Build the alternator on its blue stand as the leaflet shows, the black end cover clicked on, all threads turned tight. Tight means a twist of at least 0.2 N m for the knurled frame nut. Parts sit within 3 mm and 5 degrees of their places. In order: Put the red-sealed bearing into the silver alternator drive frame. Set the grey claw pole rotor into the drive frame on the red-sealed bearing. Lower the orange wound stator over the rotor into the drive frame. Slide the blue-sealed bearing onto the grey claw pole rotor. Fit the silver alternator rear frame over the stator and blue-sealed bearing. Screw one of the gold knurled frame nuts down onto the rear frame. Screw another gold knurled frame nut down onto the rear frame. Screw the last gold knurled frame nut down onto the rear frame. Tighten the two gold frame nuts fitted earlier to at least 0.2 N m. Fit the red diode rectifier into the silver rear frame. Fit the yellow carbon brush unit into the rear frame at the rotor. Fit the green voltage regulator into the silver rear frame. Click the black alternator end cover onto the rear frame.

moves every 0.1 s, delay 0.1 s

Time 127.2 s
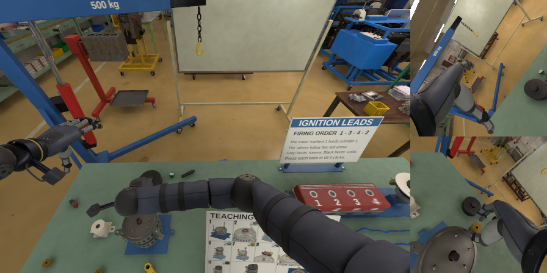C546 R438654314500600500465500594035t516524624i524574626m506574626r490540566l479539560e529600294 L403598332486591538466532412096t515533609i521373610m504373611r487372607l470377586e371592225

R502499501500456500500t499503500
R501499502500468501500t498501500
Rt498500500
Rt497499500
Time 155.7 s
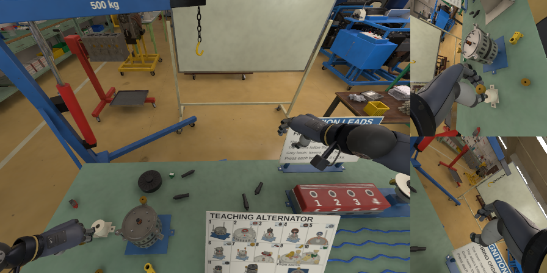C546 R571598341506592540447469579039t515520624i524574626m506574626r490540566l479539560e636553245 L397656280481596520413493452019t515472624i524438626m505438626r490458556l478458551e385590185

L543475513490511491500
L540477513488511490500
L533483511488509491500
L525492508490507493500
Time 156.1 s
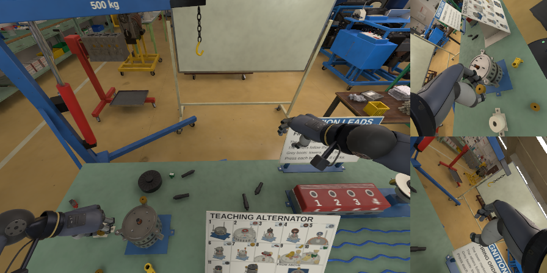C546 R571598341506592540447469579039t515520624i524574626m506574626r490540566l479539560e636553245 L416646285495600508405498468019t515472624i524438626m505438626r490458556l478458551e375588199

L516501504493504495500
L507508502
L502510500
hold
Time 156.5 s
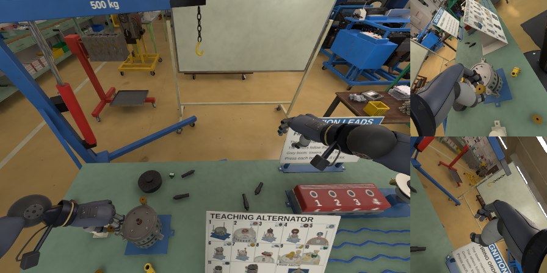C546 R571598341506592540447469579039t515520624i524574626m506574626r490540566l479539560e636553245 L422647286500600499404500473019t515472624i524438626m505438626r490458556l478458551e371587210

hold
L500500500
hold
L500501500500501500500
L500503500
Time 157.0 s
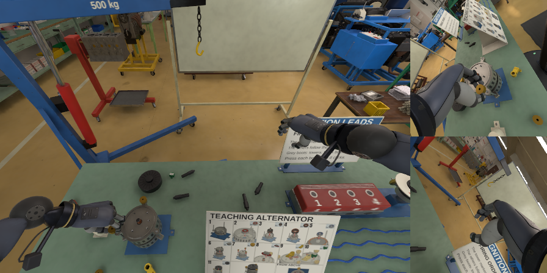C546 R571598341506592540447469579039t515520624i524574626m506574626r490540566l479539560e636553245 L422648286501600499404500473019t515472624i524438626m505438626r490458556l478458551e371588210

L500505500
L500506500501500500500
L500506500
L501505499
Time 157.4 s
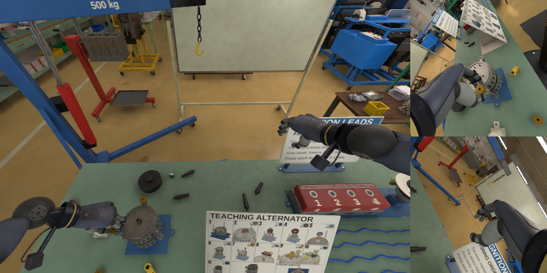C546 R571598341506592540447469579039t515520624i524574626m506574626r490540566l479539560e636553245 L422650286501600500404500474019t515472624i524438626m505438626r490458556l478458551e372589210

L500505500
L500505500
L500505500
L500505500
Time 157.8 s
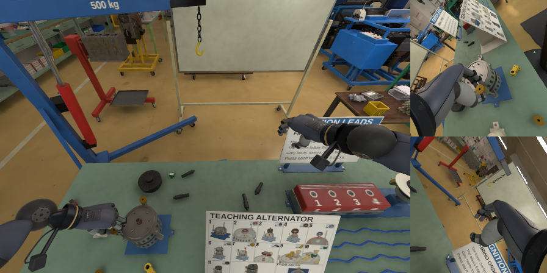C546 R571598341506592540447469579039t515520624i524574626m506574626r490540566l479539560e636553245 L422653286501600500404501473019t515472624i524438626m505438626r490458556l478458551e372590210

hold
L500501500
hold
hold
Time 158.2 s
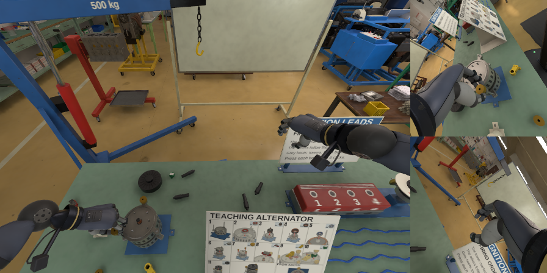C546 R571598341506592540447469579039t515520624i524574626m506574626r490540566l479539560e636553246 L422654286501600500404501474019t515472625i524438626m505438626r490458556l478458551e372590210

L500501500500518500500
L500501500500537501500
R500500501 L500501501500545501500
L500501501500545500500e503514540
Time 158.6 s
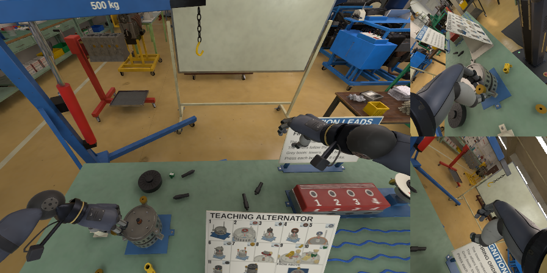C546 R571598341506592540447469579039t515520624i524574626m506574626r490540566l479539560e636554246 L422654286500600500400500507019t515472625i524438626m505438626r490458556l478458551e370590218

L500501500500545500500
L500501500500545500500t500481494i498510496m501507496r500499500
L500501500499545500500
L500501501499541500500e508506535
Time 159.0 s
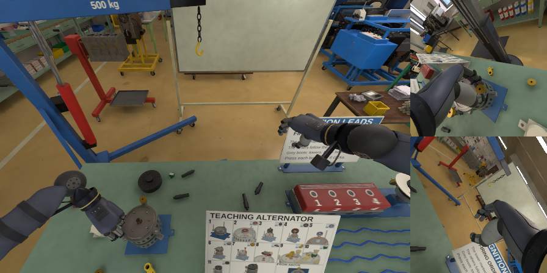C546 R571598341506592540447469579039t515520624i524574626m506574626r490540566l479539560e636553245 L422654286500600501425500566019t515472625i524438625m506438625r490457556l478458551e372595234

L500501501500526500500
L500501500500510500500
hold
hold
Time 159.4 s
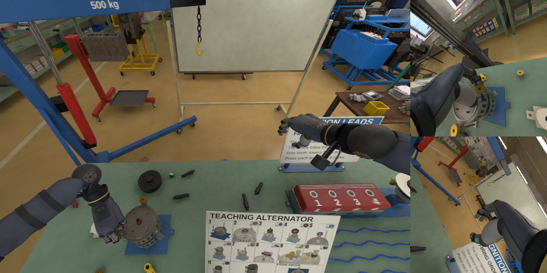C546 R571598341506592540447469579039t515520624i524574626m506574626r490540566l479539560e636553245 L422654286500600500450500586019t515471624i524438625m507437625r490457556l478458551e374597243

Lt500486496i499508498m500506498
Lt500495499i500503499m500502499
Lt500501500i500499500m500499500
Lt500502500i499498500m500498500
Lt500503500i499497500m500497500
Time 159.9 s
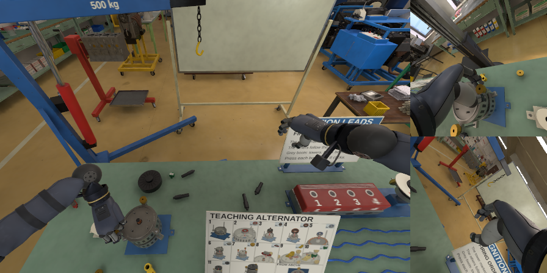C546 R571598341506592540447469579039t515520624i524574626m506574626r490540566l479539560e636553245 L422654286500600500450500586020t515472624i524437625m507437625r490457556l478458551e375597243

Lt500504500i500496500m500496500
Lt500507500i500491500m500491500r500502503l500500503
Lt500505500r500502506l500501503
Lr500500505l501502506
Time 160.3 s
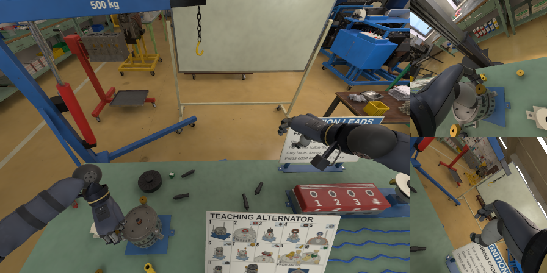C546 R571598341506592540447469579039t515520624i524574626m506574626r490540566l479539560e636553245 L422654286500600500449500586031t515477624i524431625m507431625r490458557l478459552e375597243

Lr500500502l500501503
L501499499r500500502l500500503
L505498493r500500502l500500502
L508498487r500500502
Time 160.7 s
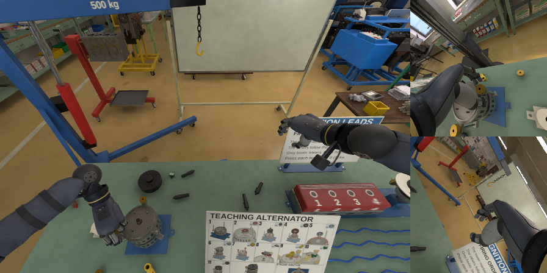C546 R571598341506592540447469579039t515520624i524574626m506574626r490540566l479539560e636553245 L422654286500600500449500586039t515480624i523426625m507426625r490459562l478460557e375597243

L508499490r500500502
L507500495l501500501
L507500498t501492499
L507500498t500489499r500501501
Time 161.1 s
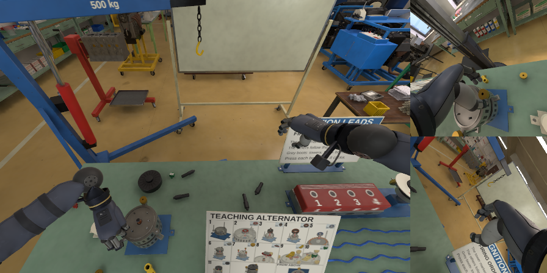C546 R571598341506592540447469579039t515520624i524574626m506574626r490540566l479539560e637553245 L425654283500600500449500586047t515488625i523426625m507426625r490459564l478460559e375597241

L507500496t500487499l500501501
L506500495t500486499r500501501
L505500493t501485498
L504500492t503484498
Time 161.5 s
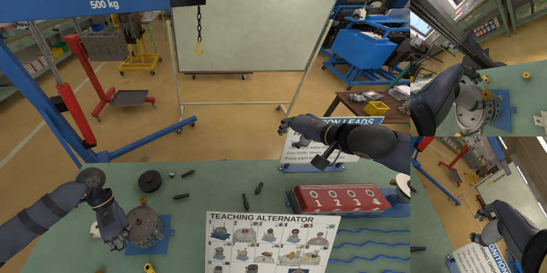C546 R571598341506592540447469579039t515520624i524574626m506574626r490540566l479539560e636553245 L427653282500600500449500586046t512487625i523426625m507426625r490460566l479461560e375598241

L502500492t505485498
L500500492t508488499
L497500492
L496501493t508499500
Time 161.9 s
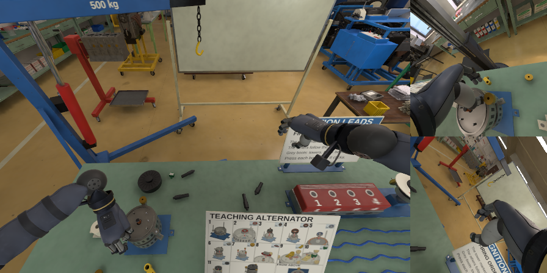C546 R571598341506592540447469579039t515520624i524574626m506574626r490540566l479539560e636553245 L428653280501600500450500586031t512472623i523426625m507426625r490460566l478461560e374598240

L495501495t506503501
L495500497t504507501
L494500498t503509502
L493501499t502511502
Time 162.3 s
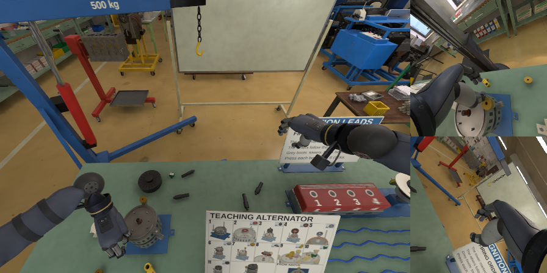C546 R571598341506592540447469579039t515520624i524574626m506574626r490540566l479539560e636553245 L427653278501600500450500586028t517469622i523426625m507426625r490460566l479461560e373596239

L493501500t501512502
L492501502t501514502
L492501504t500515502
L493502506t499516502
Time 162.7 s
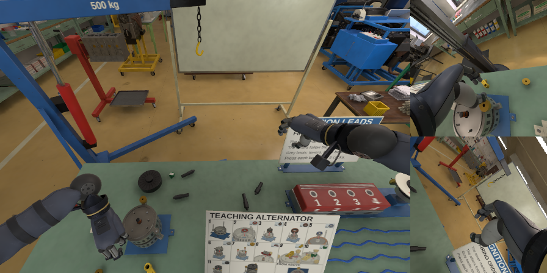C546 R571598341506592540447469579039t515520624i524574626m506574626r490540566l479539560e636553246 L425653277500600500450500586031t518472623i523426625m507426625r490460566l479461560e372595238

L495502508t497517502
L496501509t494517501
L498501510t491516500
L501501509t490511500
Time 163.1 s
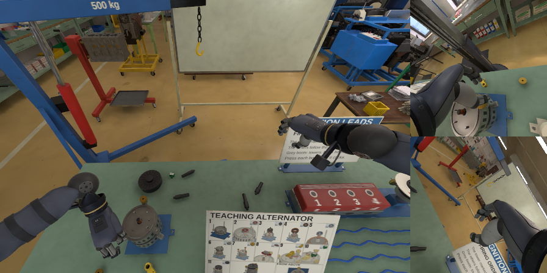C546 R571598341506592540447469579039t515520624i524574626m506574626r490540566l479539560e636553246 L423653279500600500449500586040t522481625i523426625m507426625r490460566l479461560e372594239

L503500507500501500500t490505499
L503500505t492499500
L503500504t495495500
L504500503t498493500
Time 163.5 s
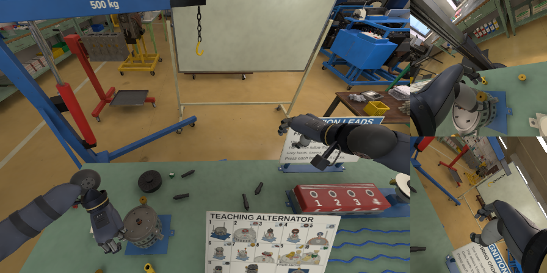C546 R571598341506592540447469579039t515520624i524574626m506574626r490540566l479539560e636553245 L423654281500600500450500586051t512492624i523426625m507426625r490460566l479461560e373595240

L505500503t500491500
L505500502t501490499
L506500500t502489499
L506499498t503490499
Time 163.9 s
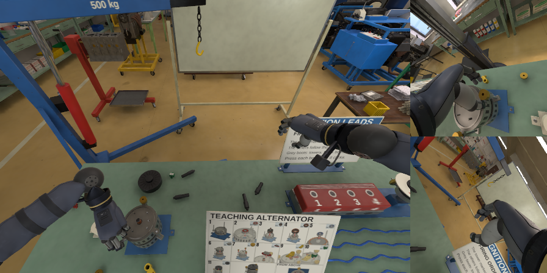C546 R571598341506592540447469579039t515520624i524574626m506574626r490540566l479539560e637553245 L425654283500600500450500586046t511487625i523426625m507426625r490460566l479461560e375597241

L506499496t503490499
L505500495t504489499
L504500494t504488499
L502500493t506488499
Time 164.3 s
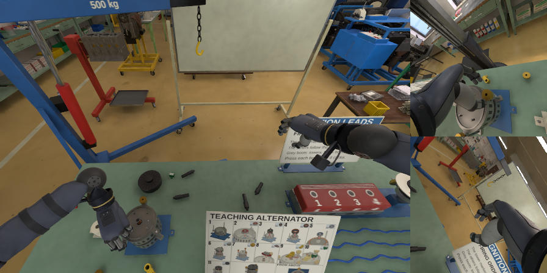C546 R571598341506592540447469579039t515520624i524574626m506574626r490540566l479539560e636553245 L427654282500600500450500586044t511485624i523426625m507426625r490460566l479461560e375598241

L501500492t507489499
L499500492t508490499
L498500493t507495500
L496500493t508497500
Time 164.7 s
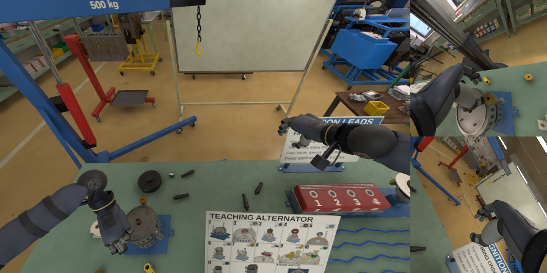C546 R571598341506592540447469579039t515520624i524574626m506574626r490540566l479539560e636553245 L428654280500600500450500587034t512476623i523426625m507426625r490460566l479461560e374598241

L494500494t508499501
L493500495t507503501
L493500497t505506501
L493501498t504508501
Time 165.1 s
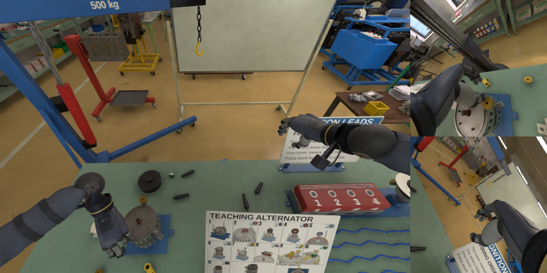C546 R571598341506592540447469579039t515520624i524574626m506574626r490540566l479539560e636553245 L427653278500600500450500587029t517470623i523426625m507426625r490460566l479461560e373596239

L493501500t502510501
L493501502t501511501
L493501504t499512501
L493501505t498514502
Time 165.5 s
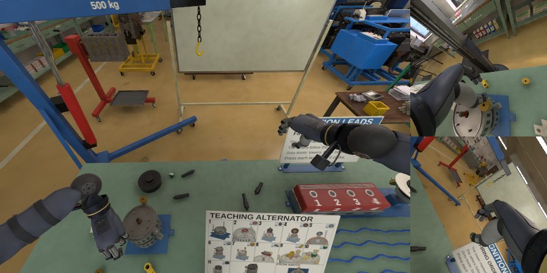C546 R571598341506592540447469579039t515520624i524574626m506574626r490540566l479539560e636553246 L425653277500600500450500587031t520472623i523426625m507426625r490460566l479461560e372595238

L494501507t496515502
L496501508t495516502
L498501510t492516501
L500501510t490514500
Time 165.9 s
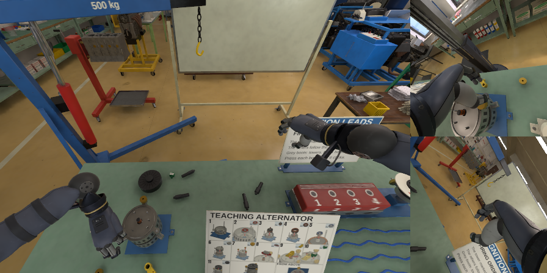C546 R571598341506592540447469579039t515520624i524574626m506574626r490540566l479539560e636553246 L423654279500600500450500586036t523477624i523426625m507426625r490460566l479461560e372594239

L502501509t489509499
L503500507t489502499
L504499504t492497499
L504499503t496494500
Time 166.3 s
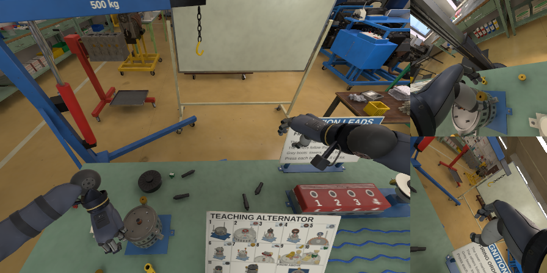C546 R571598341506592540447469579039t515520624i524574626m506574626r490540566l479539560e636553245 L423654281500600500450500586051t513492624i523426625m507426625r490460566l479461560e373595240

Lt500492500
Lt501491500
Lt502490500
Lt503490500
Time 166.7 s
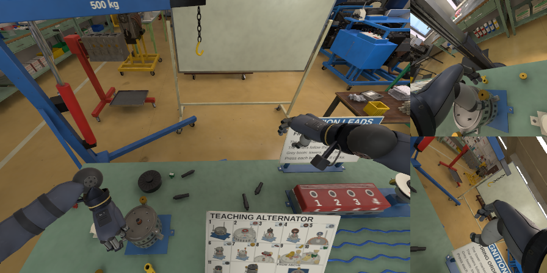C546 R571598341506592540447469579039t515520624i524574626m506574626r490540566l479539560e636553245 L424654282500600500450500586048t510489624i523426625m507426625r490460566l479461560e374596241

Lt504489500
L502500498t505488499
L504500498t505487499
L506500498t505486499
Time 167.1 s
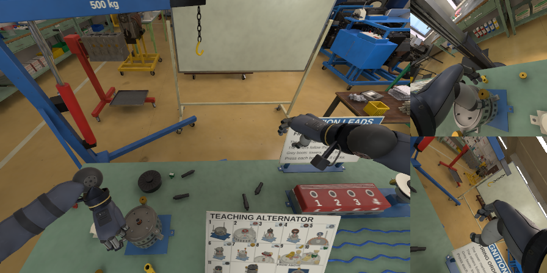C546 R571598341506592540447469579039t515520624i524574626m506574626r490540566l479539560e636553245 L424654283500600500450500586045t512486625i523426625m507426625r490460566l479461560e374596241

L506500497t504485499
L506500495t504484498
L506500493t504484498
L505501492t505484498
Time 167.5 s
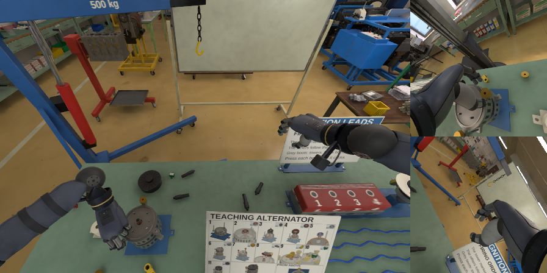C546 R571598341506592540447469579039t515520624i524574626m506574626r490540566l479539560e636553245 L426654283500600501450500586043t513485625i523426625m507426625r490460566l479461560e375598241

L503501491t506484498
L501500491t508487498
L499500492
L497500493t507497499
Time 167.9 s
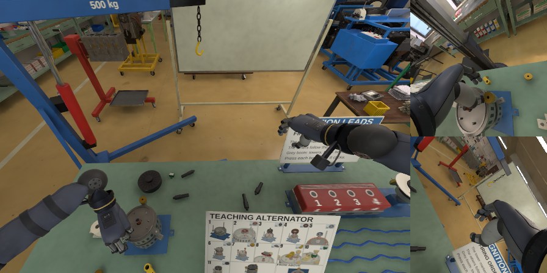C546 R571598341506592540447469579039t515520624i524574626m506574626r490540566l479539560e636553245 L428654281500600500450500587031t513472623i523426625m507426625r490460566l479461560e375598241

L496500494t506501500
L496500496t503506501
L496501497t502509502
L495501498t500510502
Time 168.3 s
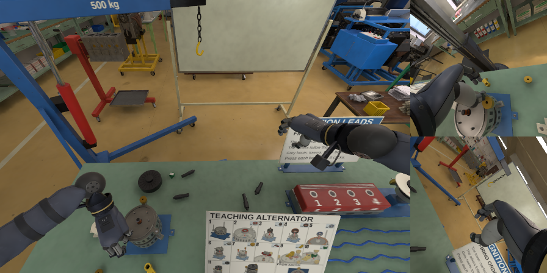C546 R571598341506592540447469579039t515520624i524574626m506574626r490540566l479539560e636553245 L427654279500600500450500587027t519468622i523426625m507426625r490460566l479461560e374597240

L494501498t500512502
L493501500t500513502
L492501502t500515502
L492501504t499516502
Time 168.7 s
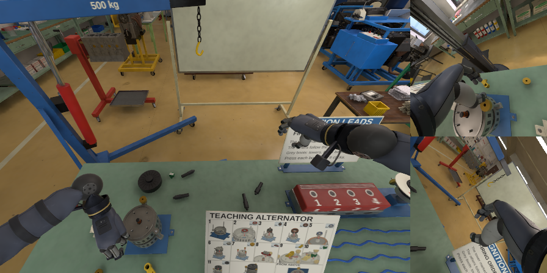C546 R571598341506592540447469579039t515520624i524574626m506574626r490540566l479539560e636553246 L426654277500600500450500587030t518471623i523426625m507426625r490460566l479461560e372595239

L493501506t498518502
L495502507t497519502
L496502509t495520501
L497502510t493520501
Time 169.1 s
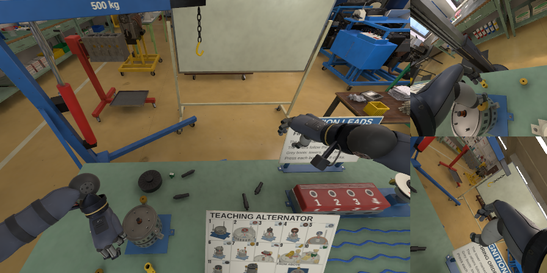C546 R571598341506592540447469579039t515520624i524574626m506574626r490540566l479539560e636553246 L424654278500600500450500586033t521474624i523426625m507426625r490460566l479461560e372594239

L500501511t490517500
L502500509t490509499
L503500506t493501499
L503499503t499492500
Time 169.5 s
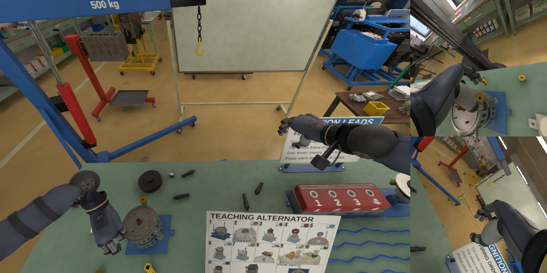C546 R571598341506592540447469579039t515520624i524574626m506574626r490540566l479539560e637553245 L423654280500600500449500586052t515494625i523426625m507426625r490460566l479461560e373595239

L503500503t503488500
L504500503t504488500
L505500502t503488500
L506500500t502488500
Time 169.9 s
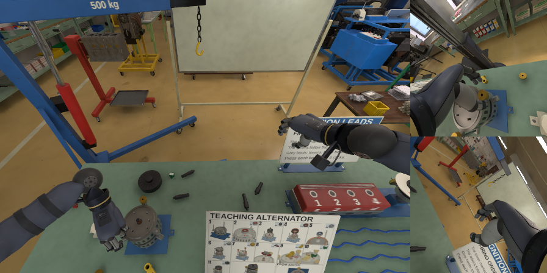C546 R571598341506592540447469579039t515520624i524574626m506574626r490540566l479539560e637553245 L424654283500600500450500586048t514489624i523426625m507426625r490460566l479461560e374596241

L507500498t501487499
L507500496t501487499
L507500494t501485499
L506500493t502484498
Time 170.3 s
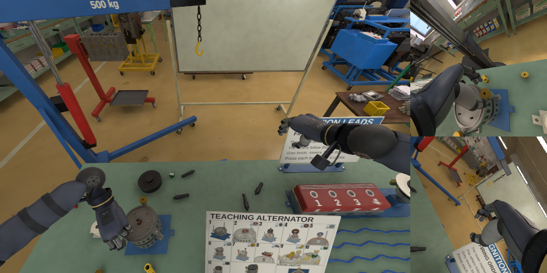C546 R571598341506592540447469579039t515520624i524574626m506574626r490540566l479539560e636553245 L426654283500600500450500586046t514487625i523426625m507426625r490460566l479461560e375598242

L504500492t503484498
L502500491t505486498
L500500491t507489498
L498500492t508494499
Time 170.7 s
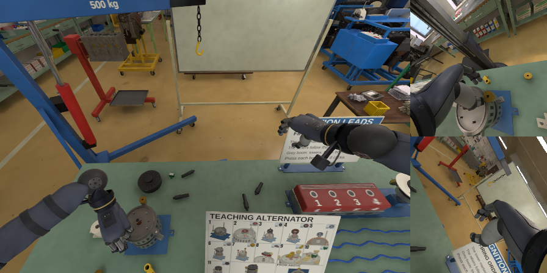C546 R571598341506592540447469579039t515520624i524574626m506574626r490540566l479539560e636553245 L428654281500600500450500587034t511475623i523426625m507426625r490460566l479461560e375598241

L497500494t507499500
L495501495t506504501
L495501496t503507502
L494501497t503509502
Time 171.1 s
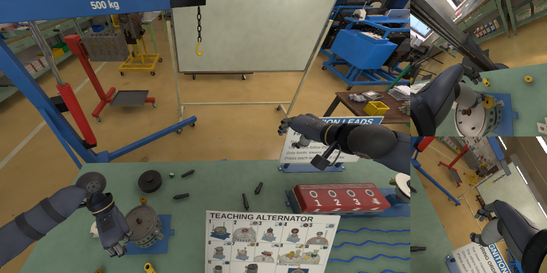C546 R571598341506592540447469579039t515520624i524574626m506574626r490540566l479539560e636553245 L428654279500600500450500587027t516468622i523426625m507426625r490460566l479461560e374597240

L494501498t502511502
L493501500t502512502
L492501502t501514502
L492501504t501515502
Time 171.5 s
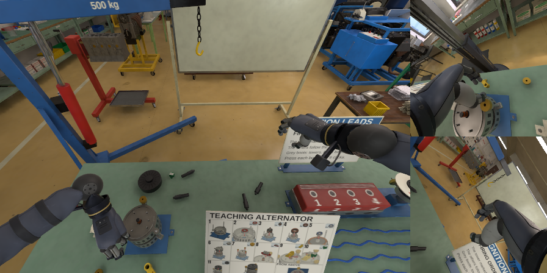C546 R571598341506592540447469579039t515520624i524574626m506574626r490540566l479539560e636553246 L426654277500600500450500587029t517471623i523426625m507426625r490460566l479461560e372595239

L493501505t500517502
L494501507t498519502
L496502508t495519502
L498502509t492518501
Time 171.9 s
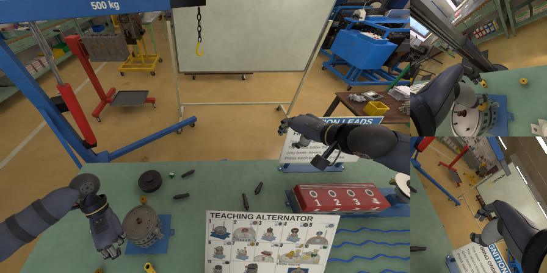C546 R571598341506592540447469579039t515520624i524574626m506574626r490540566l479539560e636553246 L424654278500600500450500586034t522475624i523426625m507426625r490460566l479461560e372594239

L500501509t490513500
L502500508t490506499
L503499506t493499499
L503500504t496495500
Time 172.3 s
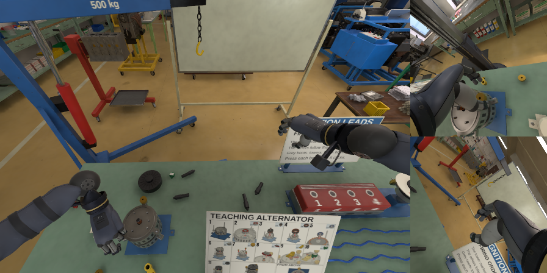C546 R571598341506592540447469579039t515520624i524574626m506574626r490540566l479539560e637553245 L423654281500600500449500586052t514493625i523426625m507426625r490460566l479461560e373595239

L503500503t502490500
L499500507t503488500
L494500513t504488499
L494500512t503489499
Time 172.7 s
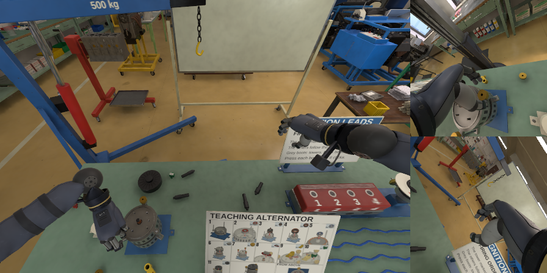C546 R571598341506592540447469579039t515520624i524574626m506574626r490540566l479539560e636553245 L424654283500600500450500586046t513487625i523426625m507426625r490460566l479461560e374596242

Lt501496500
L499500501t500501500
hold
Lt500502500
